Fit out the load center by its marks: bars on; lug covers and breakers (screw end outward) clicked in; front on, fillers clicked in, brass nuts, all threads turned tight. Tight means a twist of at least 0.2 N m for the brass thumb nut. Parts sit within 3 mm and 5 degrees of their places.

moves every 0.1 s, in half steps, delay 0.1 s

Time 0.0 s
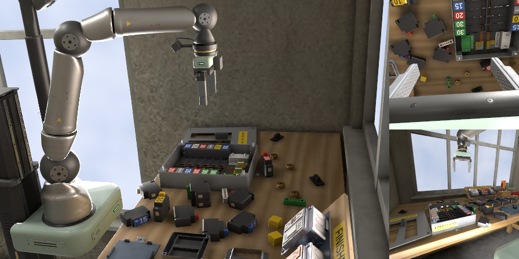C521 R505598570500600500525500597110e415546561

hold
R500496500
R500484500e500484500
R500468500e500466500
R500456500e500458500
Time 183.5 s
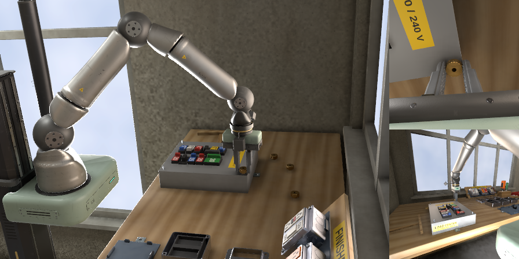C521 R528658567500600500590499456025e456545575

R498504500500594500500
R498506500500568500510
R498506500500538500508
hold
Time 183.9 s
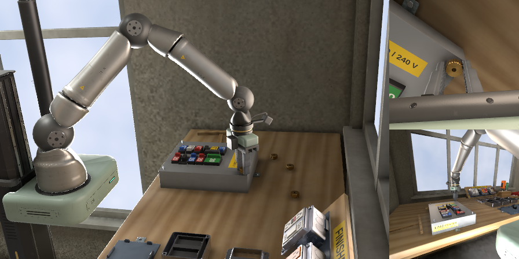C521 R528658567500600500540500408035e456547582

hold
R502498500500496500500
R502498500500476500500
R500500500500452500500
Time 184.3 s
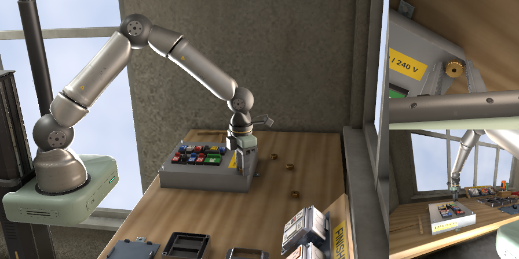C521 R528659567500600500536500407033e456547582

R498500500500422500500
R500500500500400500500
R500500500500392500500
R500500500500390500500
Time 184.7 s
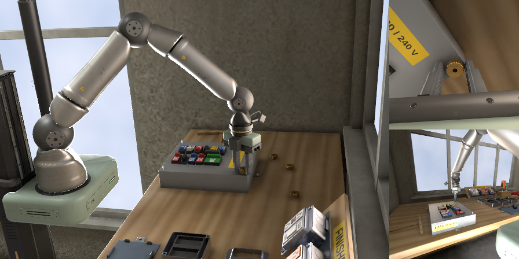C521 R528659567500600500580499440033e456545577

R500498500500388500500
R502498500500388500500
R500500500500390500500
R500500500500390500500
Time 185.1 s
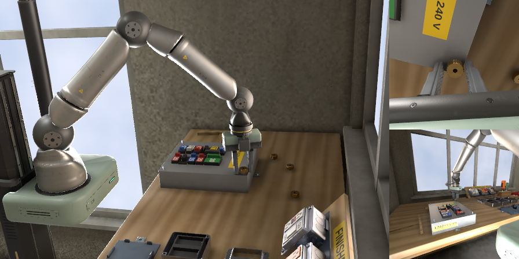C521 R528658567501600500598499521033e457544569

R500500500500390502500
R500500500500388502500
R500500500500388500500
R500500500500390500500
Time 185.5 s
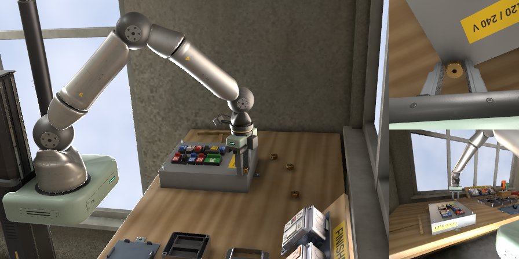C521 R528658567500600500548500588033e457544560

R500500500500390500500
R500500500500388500500
R498500500500390500500
R500502500500390500500
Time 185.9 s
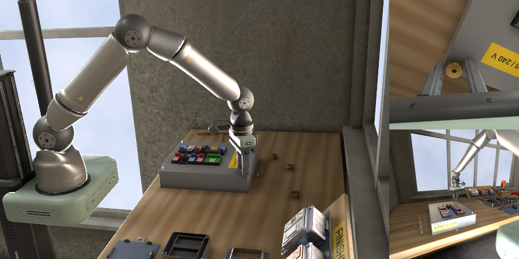C521 R528658567500600500465500594033e458544552

R500500500500390500500
R500500500500388500500
R500500500500388500500
R500500500500394500500
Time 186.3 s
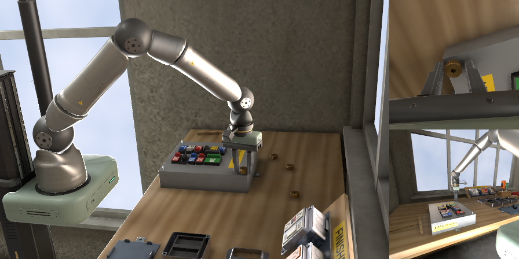C521 R528658568500600500406500535033e459546544

R500500500500414500500
R500500500500438500467
R500500500500468500500
R498500498500490500500
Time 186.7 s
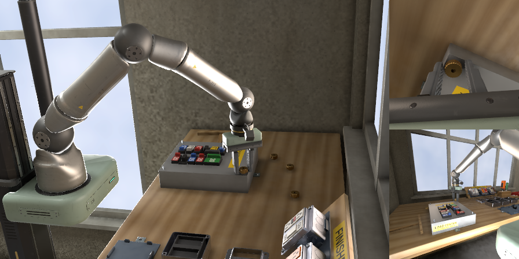C521 R528658568500600500405500469025e460548538

hold
hold
hold
R498500498500526500500
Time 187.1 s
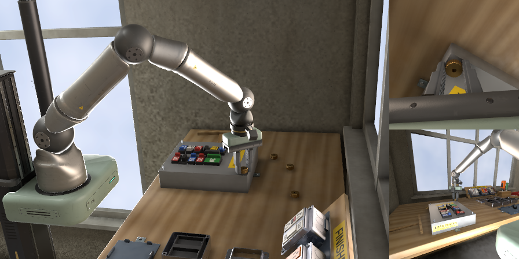C521 R528658568500600500407500464025e460549538

R498500498500554500500
R498500498500580500500e496492521
R498500498500602500500
R498500498500612500500
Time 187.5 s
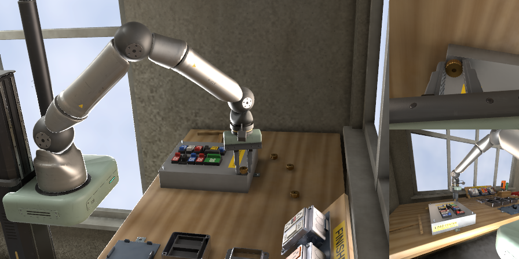C521 R528658568500600500400500510025e459548541

R498500498500614500500
R498500498500614500500
R498500498500614500500
R498500498500614500500
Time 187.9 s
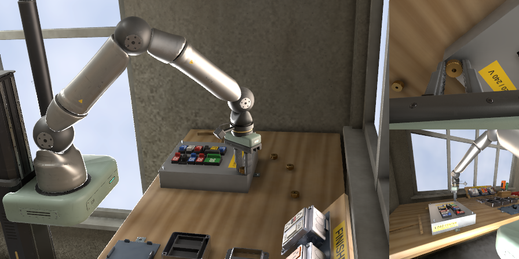C521 R528658568500600500442500581025e458545549

R498500498500616502500
R498500498500616502500
R498500500500614500500
R496500501500614500500
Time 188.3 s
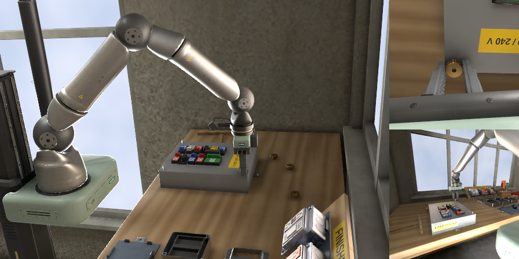C521 R528658567500600500524500597025e458544557

R496500501500614500500
R498500500500614500500
R498500500502614500500
R498502500502614500500
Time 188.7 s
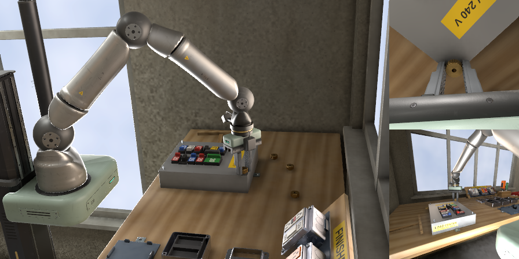C521 R528658567500600500589500546025e457544565

R498502500500614500500
R498502500500616500500
R498502500500616500500
R498502500500614500500
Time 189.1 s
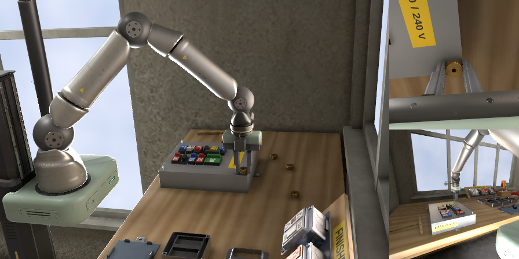C521 R528658567500600500593500462025e456545574

R498502500500610500500
R498502500500590500500
R498502500500566500510
R498500500500536500508
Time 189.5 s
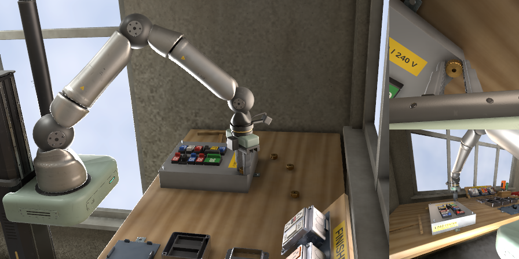C521 R528658567500600500545500410025e456547581

R500500500500514500500
hold
R502500500500496500500
R500500500500476500500
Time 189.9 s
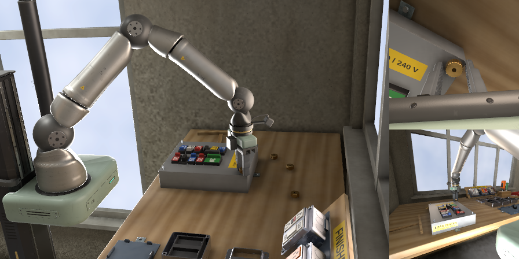C521 R528659567500600500535500406033e456548583

R500500500500452500500
R500500500500422500500
R500498500500400500500
R500498500500392500500
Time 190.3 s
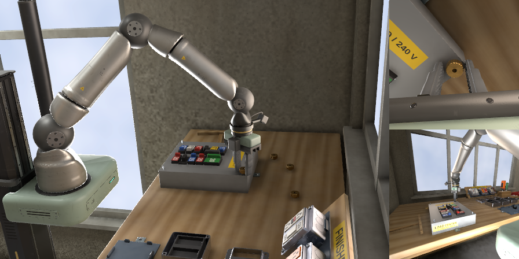C521 R528659567500600500573500432033e456546579

R500500500500390500500
R500500500500388500500
R500500500502388500500
R500500500500388500500e504494454
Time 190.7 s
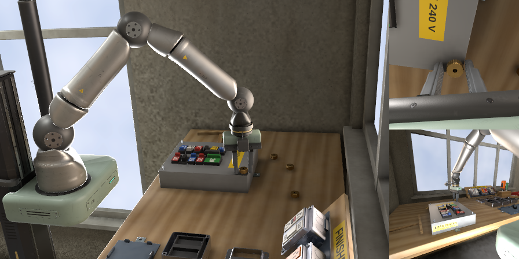C521 R528659567500600500599500511033e456544571

R500500500500390500500
R500500500500390500500
R500500500500388500500
R500500500500388500500
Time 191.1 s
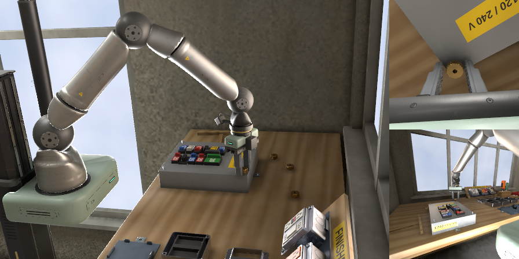C521 R528659567500600500557500582033e457544562

R500500500500390500500
R500500500500390500500
R500500500500390500500
R500500500500390500500
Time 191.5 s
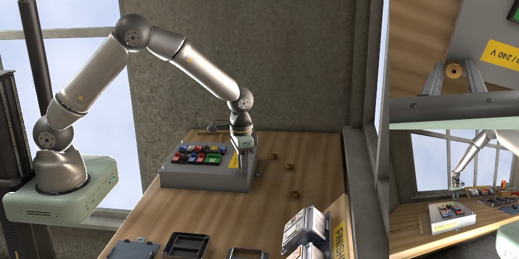C521 R528658567500600500475500597033e458544554

R500500500500390500500
R500500500500390500500
R500500500500388500500
R500502500500388500500
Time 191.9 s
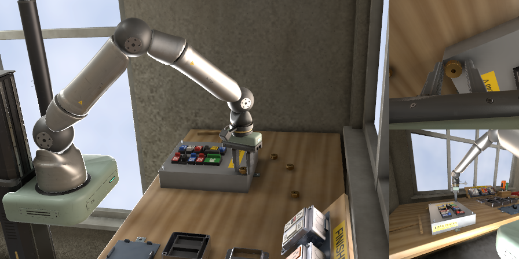C521 R528658568500600500411500545033e459546546

R500500500500394500500
R500500500500414500500
R500500500500438500467
R500500500500468500500
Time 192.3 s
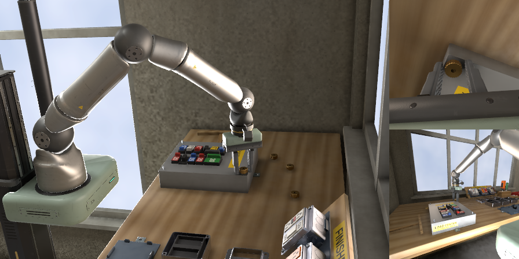C521 R528659568500600500403500474033e460548538

R500500500500490500500
hold
hold
hold
R498500498500526500500
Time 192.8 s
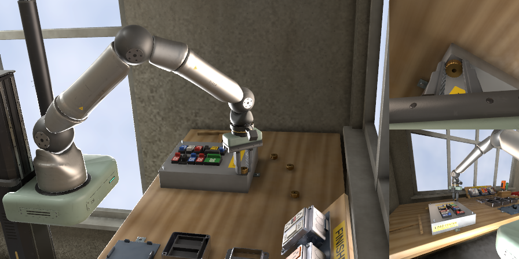C521 R528658568500600500406500465024e460549537

R498500500500552500500
R498500500500580500500
R498500500500602500500
R498502500500612500500
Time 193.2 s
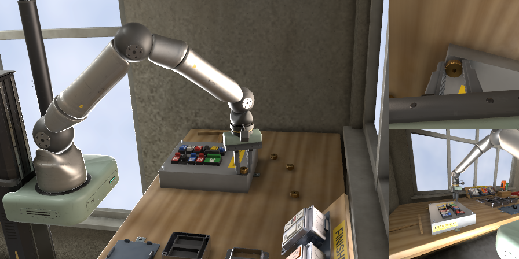C521 R528659568500600500400500500024e459547540

R498502498500612500500
R498502498500612502500
R498502500500614502500
R498502500500614500500
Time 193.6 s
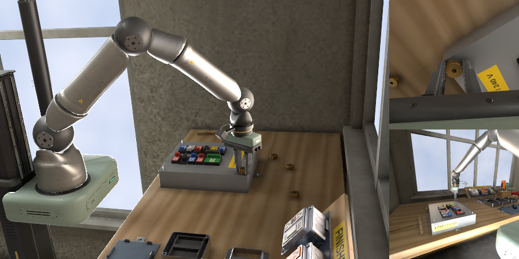C521 R528659567500600501434500575024e459545549

R500502500500612500500
R500502500500612502500
R500502500500612502500
R500502500500612500500
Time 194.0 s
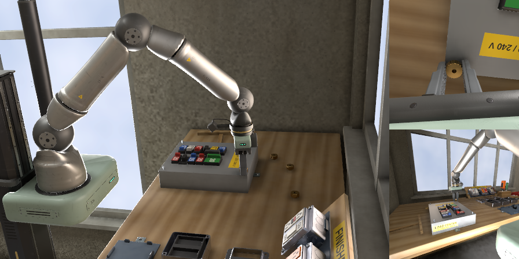C521 R528659568500600500515500599023e458544557

R500502500500612500500
R500502498500610500500
R500502498500610500500
R500502498500610500500
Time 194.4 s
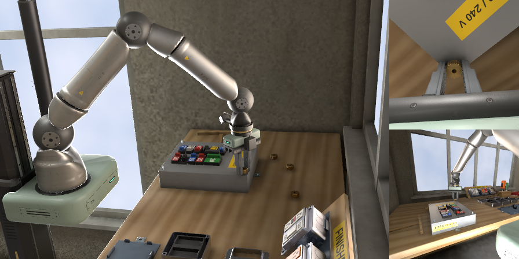C521 R528659568501600500584500554023e457544566

R498502498500612500500e498504529
R498502498500612500500
R498502498500612500500
R498502498500610500500
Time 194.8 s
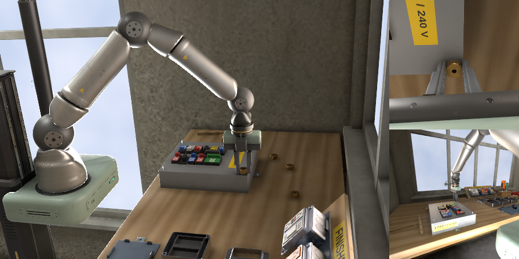C521 R528659568500600500596499471023e457545573

R498502498500606500500
R498502498500588500500
R496502499500564500510
R496502499500532500500
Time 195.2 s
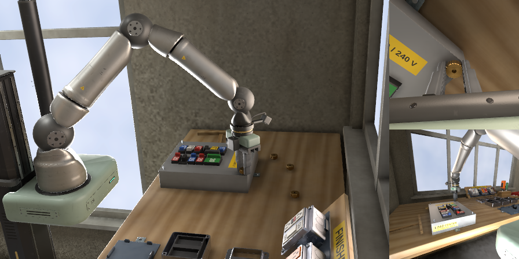C521 R529659568500600500548500412023e456547581

R498500500500510500500
hold
R500500500500494500500
R500502500500474500500
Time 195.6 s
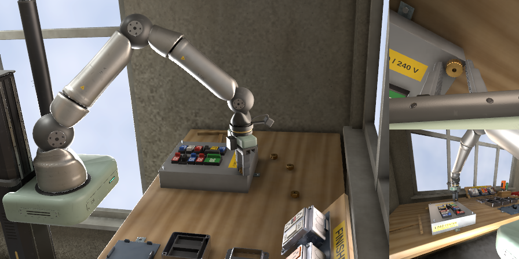C521 R528659567500600500534500406033e456547582

R500500500500452500500
R500500500500422500500
R500500498500400500500
R502500500500390500500
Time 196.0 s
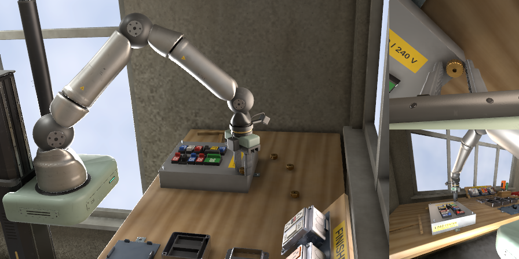C521 R528659568500600500566500425033e456546579

R500500500500388500500
R500498500500390500500
R500498500500390500500
R500500500500390500500
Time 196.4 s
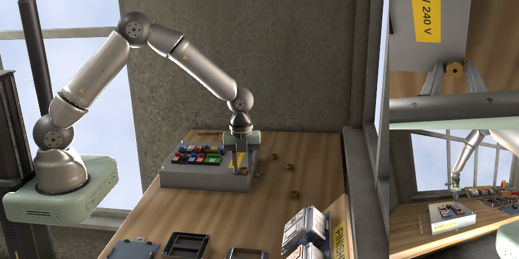C521 R528659567500600500600500500033e457544571

R500502500500390500500
R500500500500388500500
R500500500500388500500
R500500500500390500500
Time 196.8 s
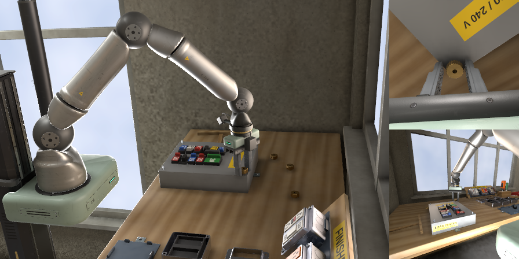C521 R528659567501600500566500576033e457544562

R500500500500390502500
R500500500500390502500
R500500500500390500500
R500500500500388500500
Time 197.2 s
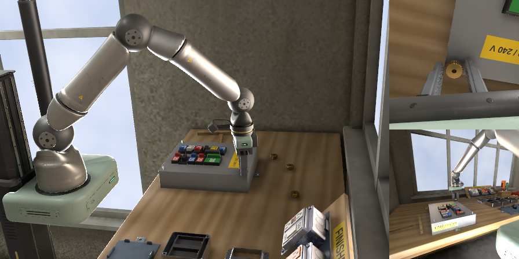C521 R528659567500600500486500599033e458544554

R500500500500388500500
R500500500500390500500
R498500500500390500500
R500502500500388500500
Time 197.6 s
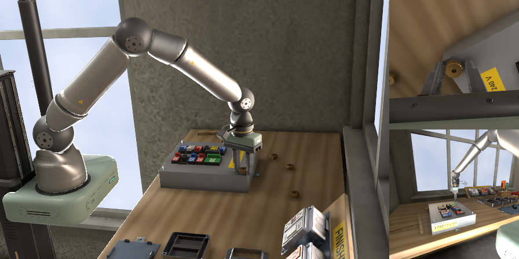C521 R528659567500600500416500554033e459546546

R500502500500394500500
R500500500500414498500
R500500500500438500467
R500500500500466500500
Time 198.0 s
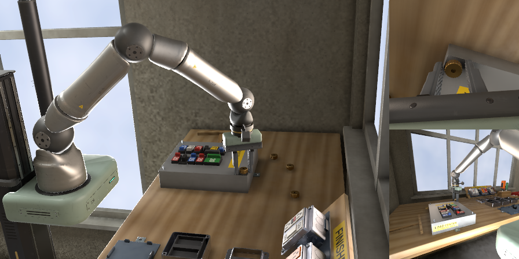C521 R528659568500600500401500486033e460548539

hold
hold
hold
hold
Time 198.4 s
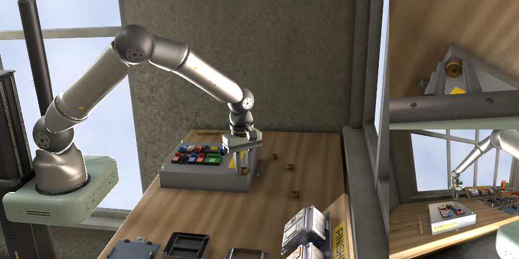C521 R528659567500600500406500465023e460549538

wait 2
R498500500500524500500
R498500500500552500500
R498500500500580500500
R498500500500602500500
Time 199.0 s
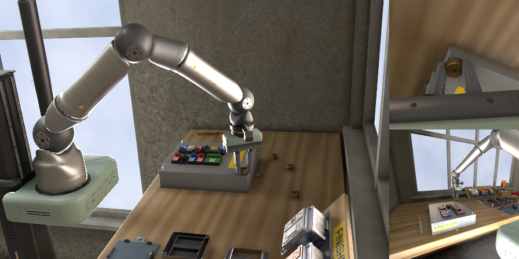C521 R528659567500600500401500483023e460548539

R498500500500610500500
R498500500500612500500e496492529
R498500500500612500500
R498500500502612500500
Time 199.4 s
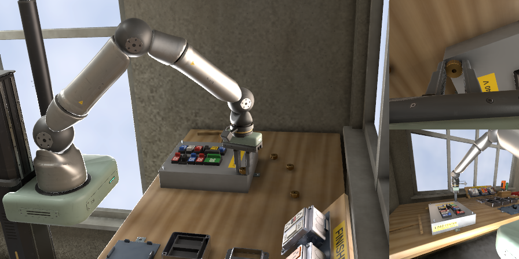C521 R528659567500600500414500550023e459546547

R498500500502612500500
R498500500500612502500
R498500500500612502500
R498500500500612500500
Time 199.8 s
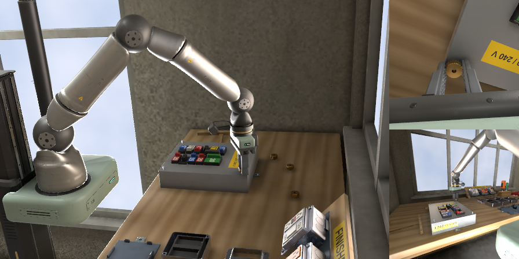C521 R528659567500600500492500600023e458544554

R498500500500610500500
R498500500500610500500
R498500500502612500500
R498500500502612500500
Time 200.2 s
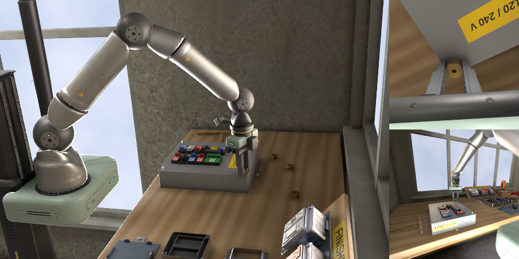C521 R528659567500600500569500572023e457544563

R498500500500612500500
R498500500500612500500
R498500500500610500500
R498500500500608500500
